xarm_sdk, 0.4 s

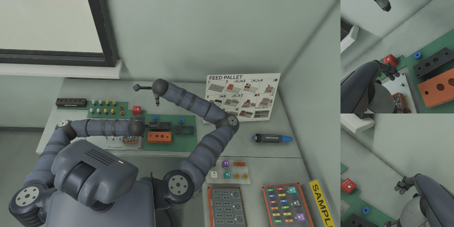R 560 -200 228, -1 0 -100, 99 -10 -1, 68, tips 15 5 125, 24 88 126, 6 88 126, -10 40 66, -22 39 59. L 454 -107 97, 0 1 -100, -100 -1 0, 70, tips 15 -5 125, 24 -89 125, 7 -89 125, -10 -40 66, -21 -39 59. Camera -82 -153 1062, 54 -10 -84, -11 -99 5
right.set_servo_cartesian([559.7, -199.9, 227.5, -179.3, 0.2, 84.0])
right.set_gripper_position(605)
right.move_thumb(15.1, 5.0, 124.6)
right.move_index(23.8, 88.3, 125.6)
right.move_middle(6.3, 88.2, 125.7)
right.move_ring(-9.8, 40.3, 66.0)
right.move_little(-21.6, 38.8, 59.5)
left.set_servo_cartesian([453.5, -106.6, 96.7, 179.7, 0.5, -89.7])
left.set_gripper_position(619)
left.move_thumb(15.3, -4.6, 124.8)
left.move_index(23.6, -89.4, 125.5)
left.move_middle(6.5, -89.4, 125.4)
left.move_ring(-9.9, -40.2, 66.2)
left.move_little(-21.3, -39.2, 59.5)

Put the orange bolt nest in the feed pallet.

right.set_servo_cartesian([559.8, -199.8, 227.7, -179.3, 0.1, 84.0])
right.move_thumb(15.2, 4.5, 124.7)
right.move_index(23.7, 87.9, 125.6)
right.move_middle(6.3, 87.8, 125.7)
right.move_ring(-9.9, 40.3, 65.4)
right.move_little(-21.0, 38.8, 59.0)
left.set_servo_cartesian([436.5, -187.2, 79.5, 180.2, 0.1, -95.5])
left.set_gripper_position(622)
left.move_thumb(15.4, -4.3, 124.7)
left.move_index(23.6, -89.6, 125.5)
left.move_middle(6.5, -89.3, 125.4)
left.move_ring(-9.9, -40.6, 65.9)
left.move_little(-21.0, -39.1, 59.8)
